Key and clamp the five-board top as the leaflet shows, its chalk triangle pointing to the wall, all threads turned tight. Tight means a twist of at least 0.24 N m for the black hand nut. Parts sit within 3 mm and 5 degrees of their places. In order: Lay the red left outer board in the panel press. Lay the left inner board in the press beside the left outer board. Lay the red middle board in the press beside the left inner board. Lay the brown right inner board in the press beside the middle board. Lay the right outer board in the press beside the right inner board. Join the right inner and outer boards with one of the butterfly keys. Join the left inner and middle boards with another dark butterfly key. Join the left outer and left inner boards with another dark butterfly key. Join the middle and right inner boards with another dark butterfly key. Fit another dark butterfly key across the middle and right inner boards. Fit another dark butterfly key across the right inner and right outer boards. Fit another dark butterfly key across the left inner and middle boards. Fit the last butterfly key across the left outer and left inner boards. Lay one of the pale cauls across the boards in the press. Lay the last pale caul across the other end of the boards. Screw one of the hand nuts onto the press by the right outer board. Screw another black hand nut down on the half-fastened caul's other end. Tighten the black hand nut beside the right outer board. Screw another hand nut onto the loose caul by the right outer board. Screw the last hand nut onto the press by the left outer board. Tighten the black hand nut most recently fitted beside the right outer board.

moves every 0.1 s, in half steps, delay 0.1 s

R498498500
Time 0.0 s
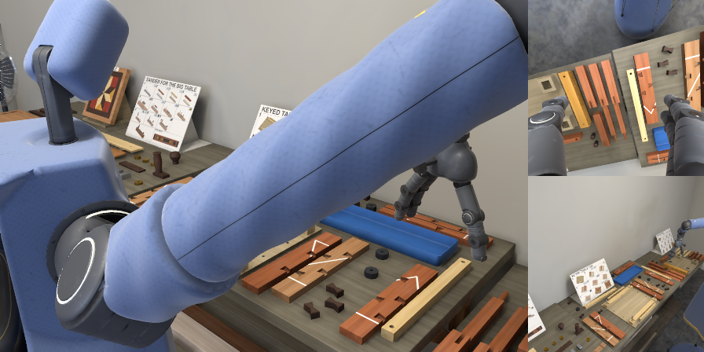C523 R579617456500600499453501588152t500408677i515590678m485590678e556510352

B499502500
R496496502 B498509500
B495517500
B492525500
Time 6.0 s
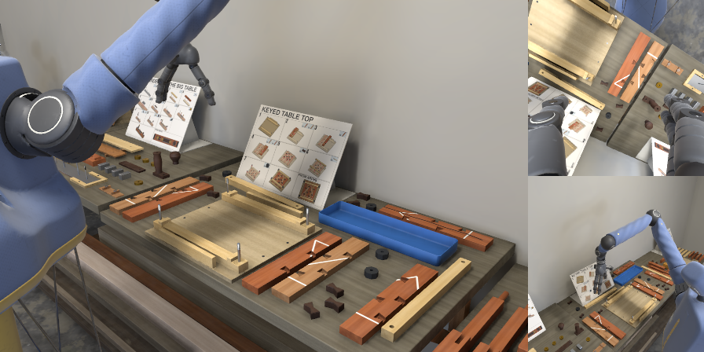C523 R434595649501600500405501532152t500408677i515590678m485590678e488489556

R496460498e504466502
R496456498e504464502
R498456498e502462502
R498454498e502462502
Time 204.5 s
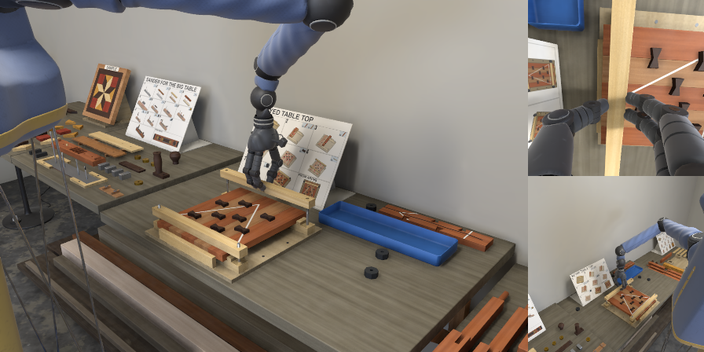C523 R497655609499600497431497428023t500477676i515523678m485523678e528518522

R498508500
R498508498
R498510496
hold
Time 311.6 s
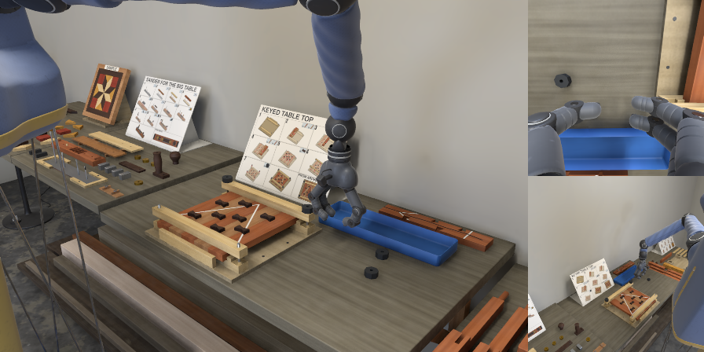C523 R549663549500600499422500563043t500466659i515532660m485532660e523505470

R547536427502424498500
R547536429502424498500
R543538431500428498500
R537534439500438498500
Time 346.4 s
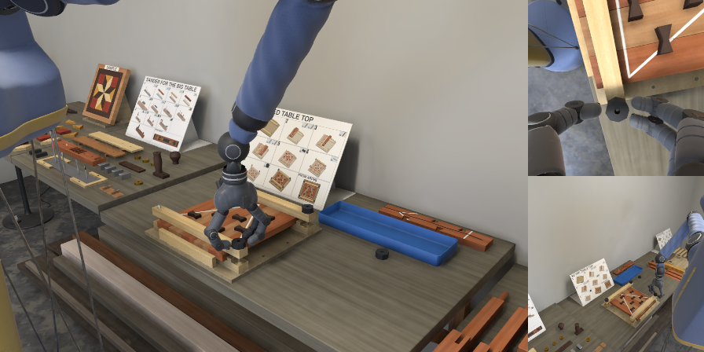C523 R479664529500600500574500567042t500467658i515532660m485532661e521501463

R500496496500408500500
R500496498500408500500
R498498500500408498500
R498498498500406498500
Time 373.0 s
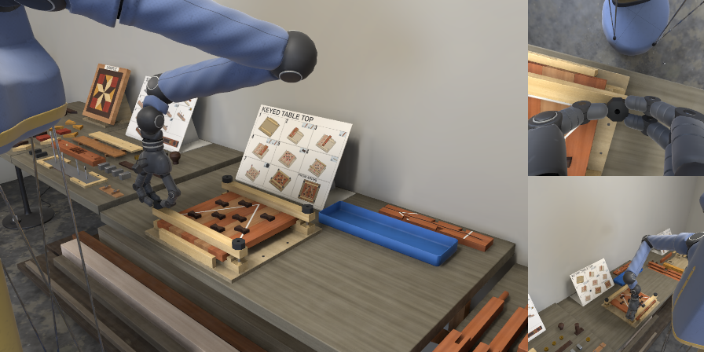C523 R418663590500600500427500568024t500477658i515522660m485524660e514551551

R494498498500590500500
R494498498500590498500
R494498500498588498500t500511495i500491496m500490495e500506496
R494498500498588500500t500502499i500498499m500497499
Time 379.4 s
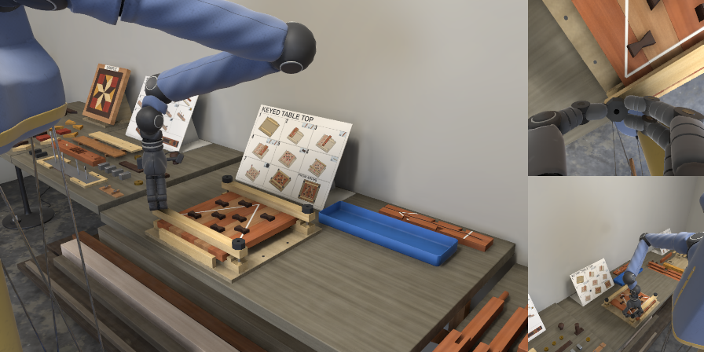C523 R418664590501600500500500400024t500476657i515521660m485523660e514546556

R498498498502590500500
R498498498502590500500e504502486
R498498498500588500500
R498498498500590500500t500515493i500485493
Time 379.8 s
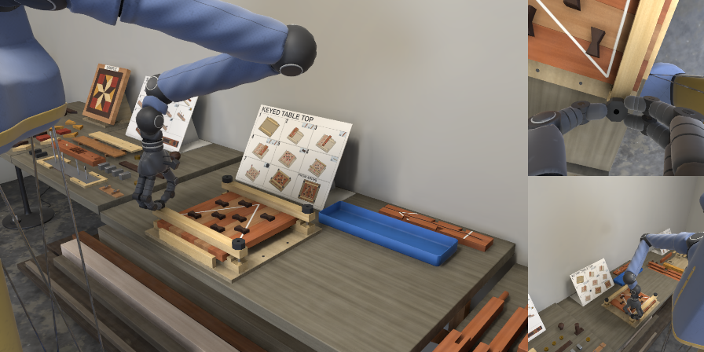C523 R418664590501600500436501423024t500476657i515521660m485523660e514547555

R498498498500590498500
R498498496500590498500e502502490
R498498496502590498500
R496498496502590498500
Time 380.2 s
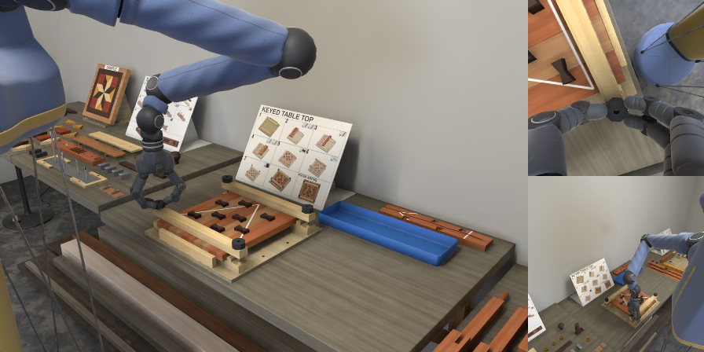C523 R418664590501600500402501482024t500476657i515521660m485523660e514549553

R496498496500590500500e504504488
R496500496500590500500t500514493i500486492m500484492
R496500496500588498500
R496498496500590498500i500486493e502502492
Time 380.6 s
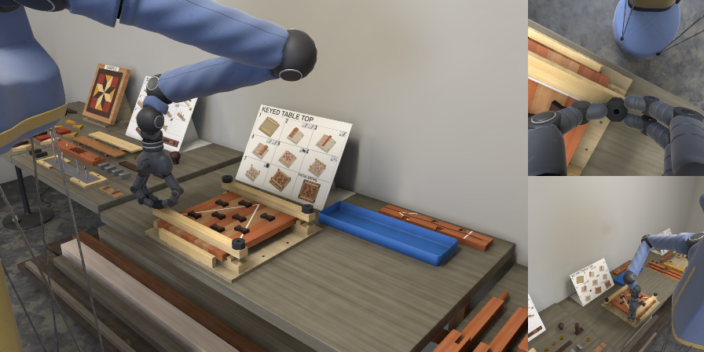C523 R418664590500600500414500550024t500476657i515521660m485523660e514550552

R496498496500588500500t500513494
R496498496500588500500
R494498496498588500500
R494500496498590500500t500510496i500490495m500488495e500502494
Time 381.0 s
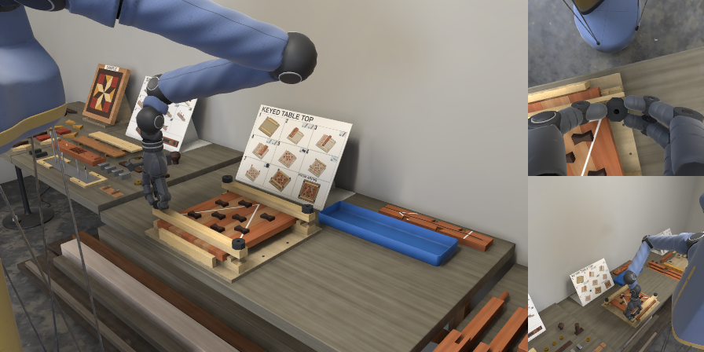C523 R418664590500600501466499594024t500476657i515521660m485523660e514552550

R494498496500590498500t500503498i500496498m500496498
R494498496500584498500t500499500i500501500m500501500
R494500496498552500500t500498500i500502500m500502500
Rt500496500i500503500m500503500
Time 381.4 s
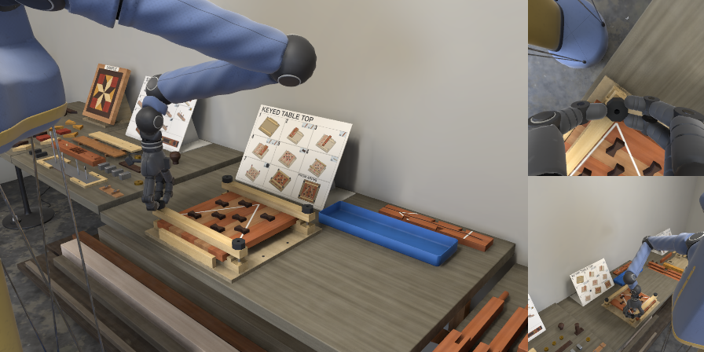C523 R418664590500600501529499596026t500475658i515522660m485524661e513553550

R496498498t500495500i500504500m500504500
Rt500494501i500510500m500507500
Rt500495501i500510500m500507500
Ri500506500m500504500
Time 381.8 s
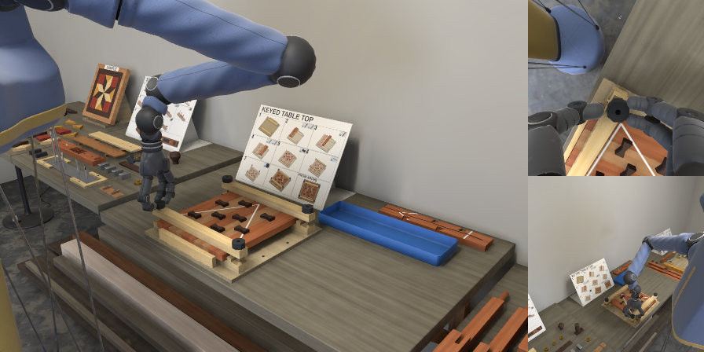C523 R417664590500600500531500595038t500469658i515529660m485530661e513553550

R498498500i500501499m500501499
R498498500502488500500
R498498500502454500500i500499500
R500498498500424500500e506486500
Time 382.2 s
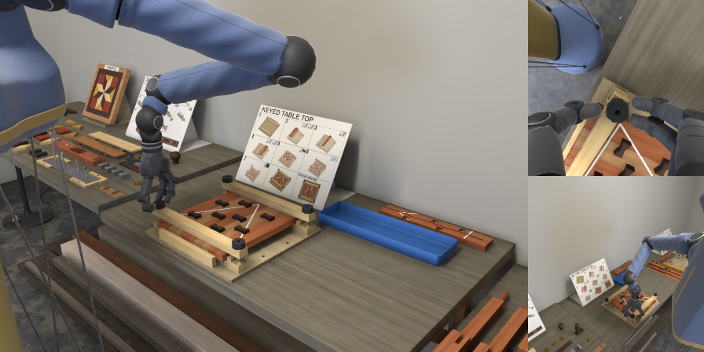C523 R417664590500600501523499597043t500467658i515532660m485532660e513553550

R500498498500412498500
R500496500500412498500
R498496498500412500500
R500498498500410500500
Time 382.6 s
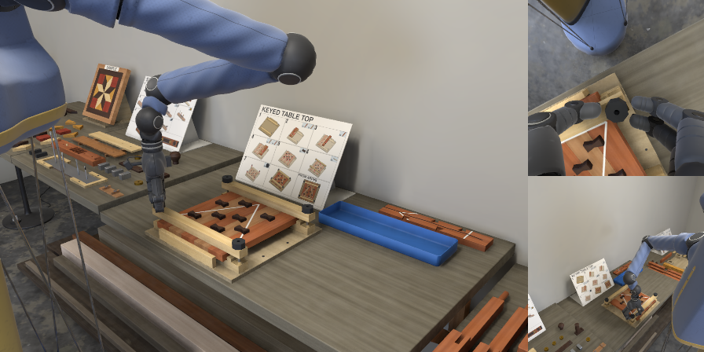C523 R418664590501600500457500590043t500467658i515532660m485532660e513551551

R500498498500412500500e504488500
R500498500500412500500
R498496502500412500500
R498496500500412498500
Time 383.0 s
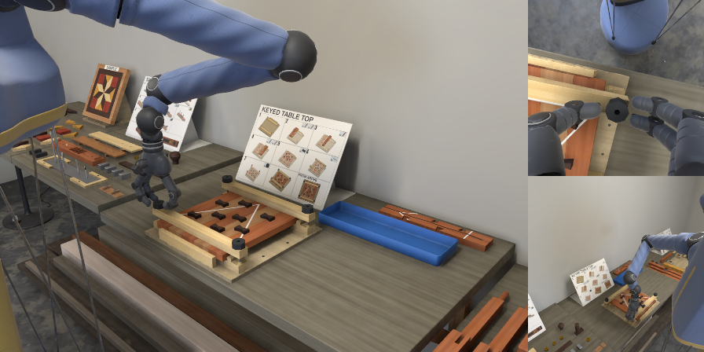C523 R418664590501600500409500542043t500467658i515532660m485532660e514550552

R498498500500410498500e504490502
R498498500500412500500
R498498500500412500500
R500498500500410500500
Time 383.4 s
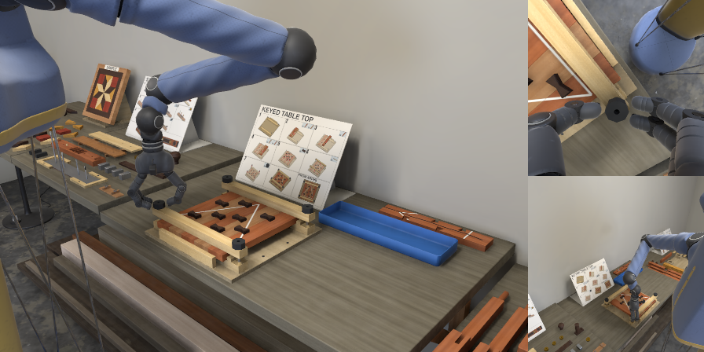C523 R418664590501600500403501474043t500467658i515532660m485532660e514549554

R498496500500410500500e504488500
R498496500500412500500
R496498502500410500500
R496498500500412500500
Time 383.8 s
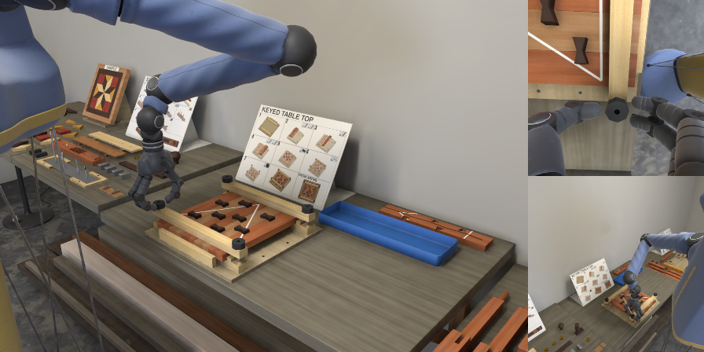C523 R419664590501600500443501418043t500467658i515532660m485532660e514547555

R496498500500412500500e504490502
R496498500502412500500
R496496500502412500500
R498496498500410498500
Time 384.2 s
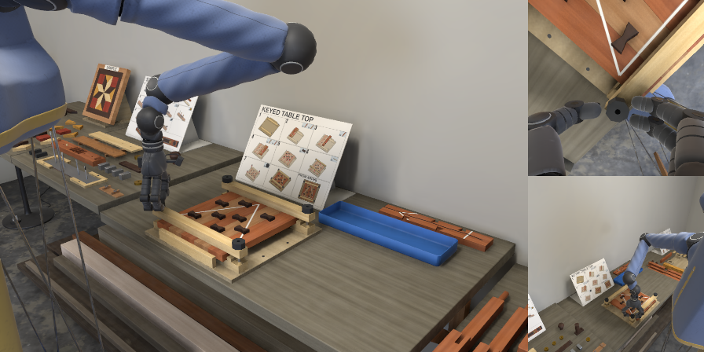C523 R418664591501600501508501400043t500467658i515532660m485532660e514546556

R496498498500410498500e504490502
R496498500500412500500
R496498500500412500500
R496498498500412500500
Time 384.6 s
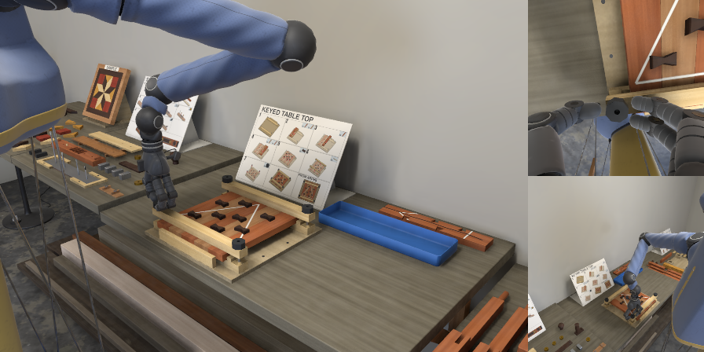C523 R418664591501600501570500429043t500467658i515532660m485532660e514545558

R496496498500412500500e504488500
R496496498500412500500
R496498498500412500500
R496498498500410500500t500507500i500494500m500494500
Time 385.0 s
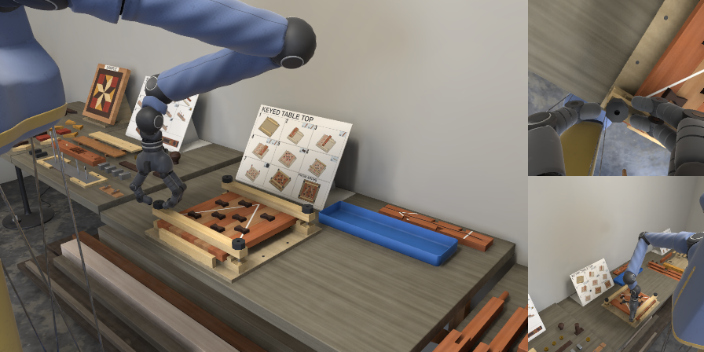C523 R418664591500600501600500490043t500467658i515532660m485532660e514543559

R496498496500412500500t500512500i500488500m500488500e504486500
R496498496500422500500
R498496498500458500500t500501499i500498499m500499499
R498498498500488500500t500505496i500497497m500496497
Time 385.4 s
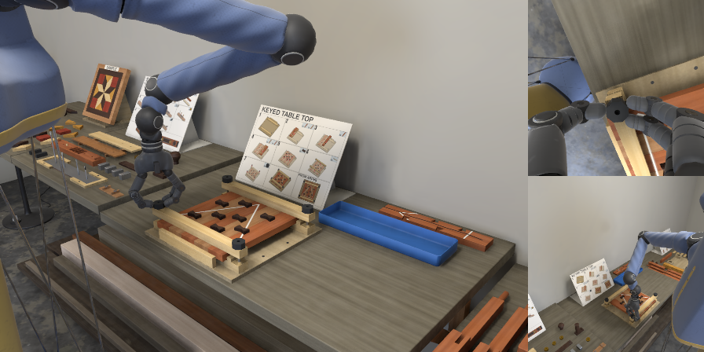C523 R417664590500600501587499549026t500475659i515523661m485524661e514541560

Rt500513492i500491494m500490494
Rt500515491i500489494m500488494
R498496500500512500500t500513494i500489496m500488496
R498496500500548500500t500511495i500491497m500489496
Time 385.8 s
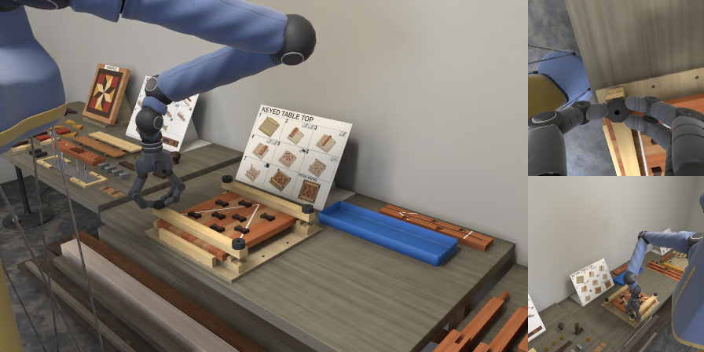C523 R417664590500600501587499549025t500476657i515523659m485524659e514542560

R498496500500578500500
R498496500500588500500t500513494i500490496m500488495e506502486
R498496500500590502500t500515493i500488495m500487494
R498496500500590502500t500517491i500487493m500485493
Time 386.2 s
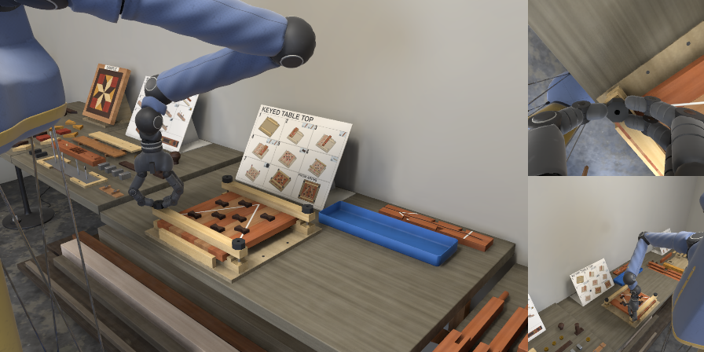C523 R417664590501600501600499493024t500476658i515522660m485524660e514543559

R498498500500588500500i500486493e506502488
R498498500500590500500
R498498500500588500500
R498496498500588500500
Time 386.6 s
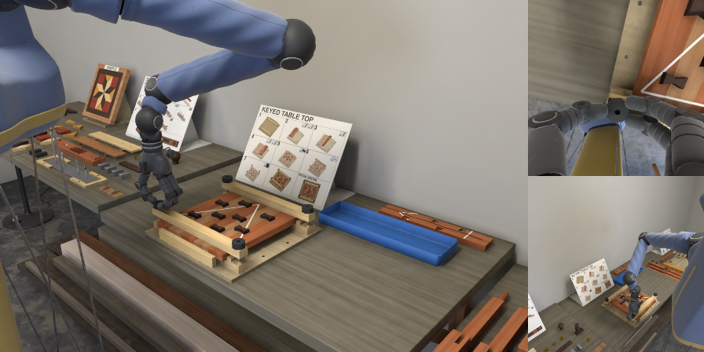C523 R418664591501600501572500431024t500477658i515522660m485524660e513545558

R498496498502590500500e508500484
R498498498502590500500
R498498498502590500500
R498496496502588500500
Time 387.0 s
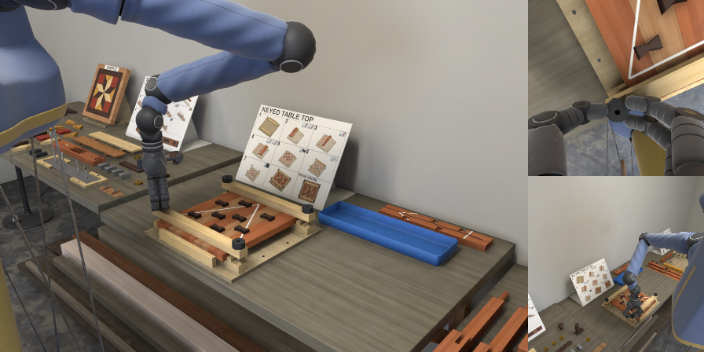C523 R418664591501600500511500401024t500477658i515522660m485524660e513546557

R498496496502588500500e508500482
R498498496502588500500
R496498496500590500500
R496496496500590500500
